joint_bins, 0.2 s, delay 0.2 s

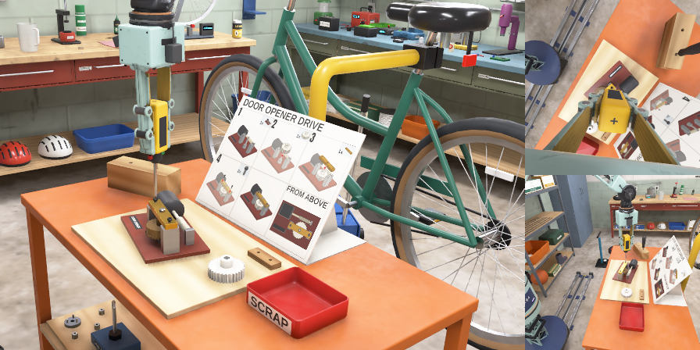R joints -25 36 93 0 51 90, 767 345 1086, 0 0 -100, 90 43 0, 41. Torso joints 159. Camera 167 -768 1474, 59 73 -35, 79 -62 4

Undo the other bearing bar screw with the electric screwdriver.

128 125 126 128 133 128 46 128
